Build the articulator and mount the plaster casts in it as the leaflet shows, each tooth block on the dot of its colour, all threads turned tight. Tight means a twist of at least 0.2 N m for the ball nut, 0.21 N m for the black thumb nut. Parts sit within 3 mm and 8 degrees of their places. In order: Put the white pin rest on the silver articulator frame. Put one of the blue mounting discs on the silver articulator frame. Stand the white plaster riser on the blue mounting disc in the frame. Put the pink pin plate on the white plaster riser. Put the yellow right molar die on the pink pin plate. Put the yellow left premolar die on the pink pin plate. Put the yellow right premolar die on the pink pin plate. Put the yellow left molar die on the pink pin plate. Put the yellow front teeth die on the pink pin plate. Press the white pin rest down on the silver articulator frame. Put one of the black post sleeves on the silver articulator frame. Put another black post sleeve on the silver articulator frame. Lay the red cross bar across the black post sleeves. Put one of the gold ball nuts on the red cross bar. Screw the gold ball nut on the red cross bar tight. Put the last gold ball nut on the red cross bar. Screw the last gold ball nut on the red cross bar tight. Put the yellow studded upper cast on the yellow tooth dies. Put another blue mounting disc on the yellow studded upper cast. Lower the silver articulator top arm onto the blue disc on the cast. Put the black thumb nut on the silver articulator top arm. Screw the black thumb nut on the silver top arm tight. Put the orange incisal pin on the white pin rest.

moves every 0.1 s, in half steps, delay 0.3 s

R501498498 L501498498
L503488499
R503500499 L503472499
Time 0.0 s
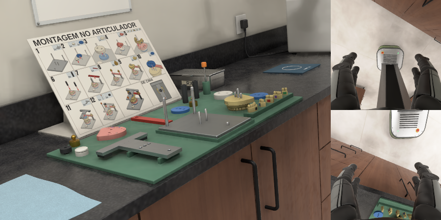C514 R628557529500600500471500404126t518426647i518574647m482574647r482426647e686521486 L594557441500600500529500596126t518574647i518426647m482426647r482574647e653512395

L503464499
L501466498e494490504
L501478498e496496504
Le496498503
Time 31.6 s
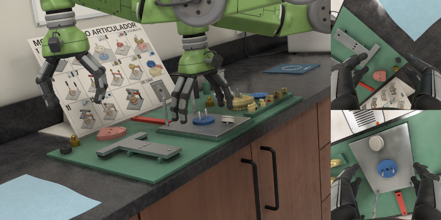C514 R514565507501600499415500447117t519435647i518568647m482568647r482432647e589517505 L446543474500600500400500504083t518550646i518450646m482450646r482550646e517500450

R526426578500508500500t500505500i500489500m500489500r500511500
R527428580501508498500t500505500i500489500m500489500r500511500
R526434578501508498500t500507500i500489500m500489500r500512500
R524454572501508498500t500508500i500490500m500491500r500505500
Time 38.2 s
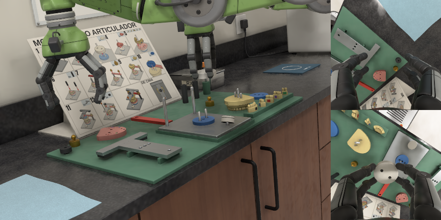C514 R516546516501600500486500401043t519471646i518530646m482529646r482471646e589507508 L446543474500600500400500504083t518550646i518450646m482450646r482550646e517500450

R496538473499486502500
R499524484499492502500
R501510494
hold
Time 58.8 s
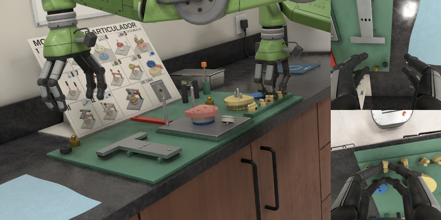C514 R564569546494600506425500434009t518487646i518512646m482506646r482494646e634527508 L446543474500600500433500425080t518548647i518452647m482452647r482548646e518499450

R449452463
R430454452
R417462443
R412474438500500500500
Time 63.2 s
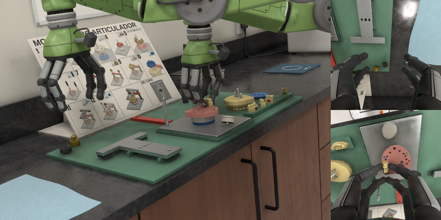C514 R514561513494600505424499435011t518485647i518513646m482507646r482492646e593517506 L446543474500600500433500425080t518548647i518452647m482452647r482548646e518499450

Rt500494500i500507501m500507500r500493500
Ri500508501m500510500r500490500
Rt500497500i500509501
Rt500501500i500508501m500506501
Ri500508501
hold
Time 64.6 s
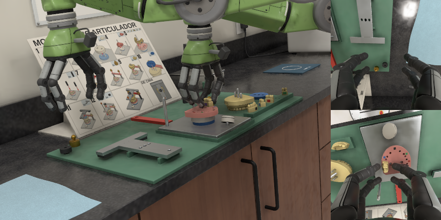C514 R514561513494600505424499435025t518481647i518522647m482519647r482482646e593517506 L446543474500600500433500425080t518548647i518452647m482452647r482548646e518499450

R521466513500494500500i500494499
R534480521500490500500i500496499
R551492532502484501500
R565496544502478501500i500499499
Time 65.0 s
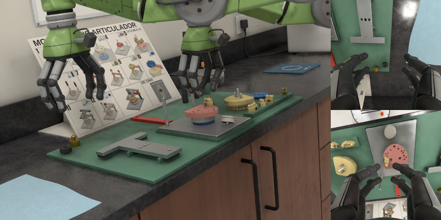C514 R515553514494600505425499434025t518481647i518522648m482519647r482482646e592514507 L446543474500600500433500425080t518548647i518452647m482452647r482548646e518499450

R579498553501474498500
R589500560501470498500
R591504563503470499500
R591508563503470499500
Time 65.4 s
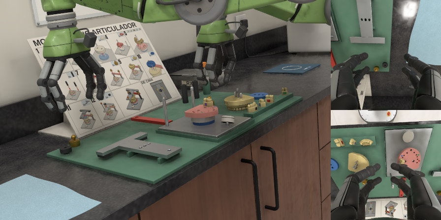C514 R528551523492600504436498423022t518481647i518519647m482519647r482482646e605517509 L446543474500600500433500425080t518548647i518452647m482452647r482548646e518499450

R589514563503470499500
R590522561501470498500
R589528560501470498500
R583532557502472501500
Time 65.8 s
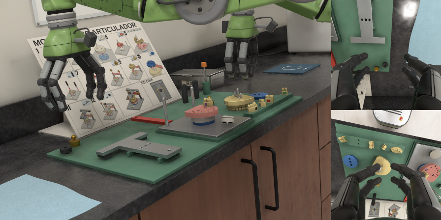C514 R547552536491599504455499411021t518481647i518519646m482519647r482482646e621519511 L446543474500600500433500425080t518548647i518452647m482452647r482548646e518499450

R572530549502476501500
R561526539503480499500
R542518528503486499500
R527512518501492498500
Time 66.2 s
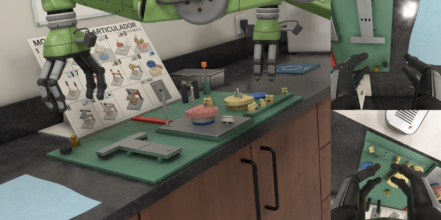C514 R564559547489599502474499404021t518481647i518519646m482519647r482482646e633522509 L446543474500600500433500425080t518548647i518452647m482452647r482548646e518499450

R513506509
R505502503500498500500
R503500499
hold
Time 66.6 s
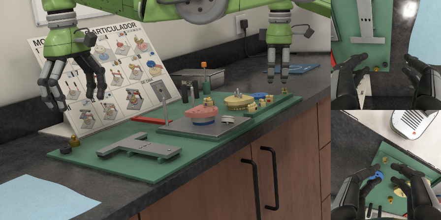C514 R570562552490599502481500402021t518481647i518519646m482519647r482482646e636523508 L446543474500600500433500425080t518548647i518452647m482452647r482548646e518499450

hold
hold
R502510501500502500500e501500498
R502522501500504500500e504502497
R503530499
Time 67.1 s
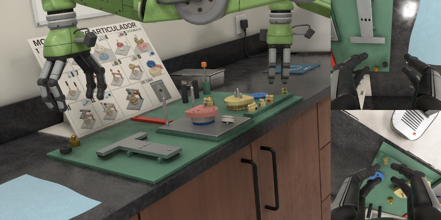C514 R570562552490599502481500402021t518481647i518519646m482519647r482482646e636523508 L446543474500600500433500425080t518548647i518452647m482452647r482548646e518499450

R503530499
R501526498502500501500
R503520499
R503512499
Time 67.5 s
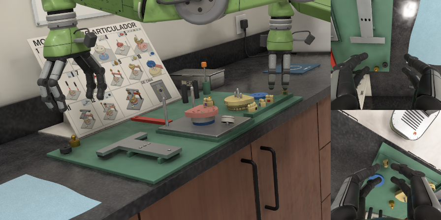C514 R570567552490599502480500402021t518481647i518519646m482519647r482482646e637524507 L446543474500600500433500425080t518548647i518452647m482452647r482548646e518499450

hold
hold
Rt500503500i500498500m500497500r500502500
Rt500505500i500496500m500495500r500504500
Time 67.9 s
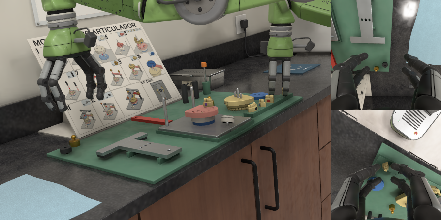C514 R570570552490599502480500402021t518481647i518518646m482519647r482482646e638525507 L446543474500600500433500425080t518548647i518452647m482452647r482548646e518499450

Rt500505500m500495500
Rt500505500i500496500m500495500r500504500
Rt500505500i500496500m500495500r500504500
Rt500505500i500495500m500495500
Rt500500499i500501500m500495500r500504501
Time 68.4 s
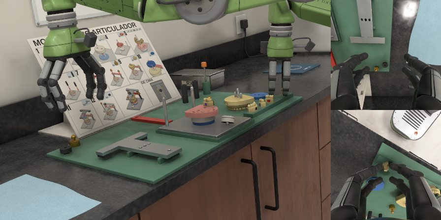C514 R570570552490599503480500402013t518486647i518515646m482515647r482485646e638525507 L446543474500600500433500425080t518548647i518452647m482452647r482548646e518499450

Rm500495500r500504501
Rt500499499i500500499m500495499r500504500
Rm500495500r500506500
Rt500502499i500497499m500497498r500503498
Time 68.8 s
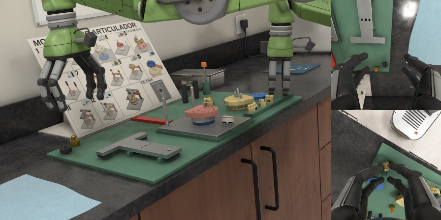C514 R570570552490599502480500402012t518487647i518515647m482509647r482489647e638525507 L446543474500600500433500425080t518548647i518452647m482452647r482548646e518499450

Rt500505498i500492497m500493496r500508496
Rt500507497i500490496m500491495r500509495
hold
Rt500506498i500492497
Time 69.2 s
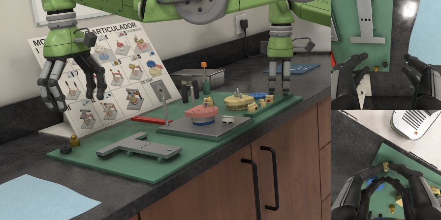C514 R570570552490599502480500402011t518487646i518514646m482505646r482493646e638525506 L446543474500600500433500425080t518548647i518452647m482452647r482548646e518499450

hold
hold
R503484499
R501468498
R491464491
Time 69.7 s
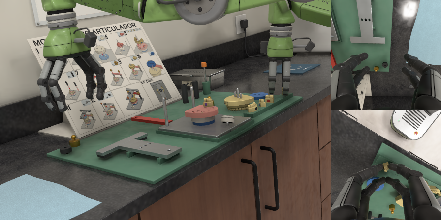C514 R570570552490599502480500402009t518488646i518513646m482505646r482493646e638525506 L446543474500600500433500425080t518548647i518452647m482452647r482548646e518499450

R478472478
R455474460
R436476444
R424474433500498500500
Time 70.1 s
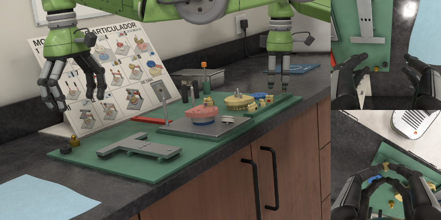C514 R569565551490599503480500402009t518488646i518513646m482505646r482493646e637524507 L446543474500600500433500425080t518548647i518452647m482452647r482548646e518499450

R421474429
R419476428
R422480428501500503500
R420480427501498503500
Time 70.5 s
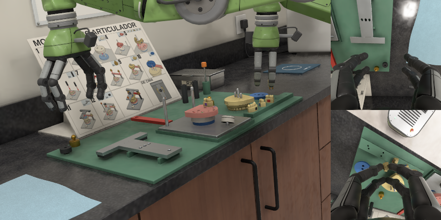C514 R557560540490599503480501402009t518488646i518513646m482505646r482493646e630522509 L446543474500600500433500425080t518548647i518452647m482452647r482548646e518499450

R420482427
R419482428
R421484429
R424486433501498503500
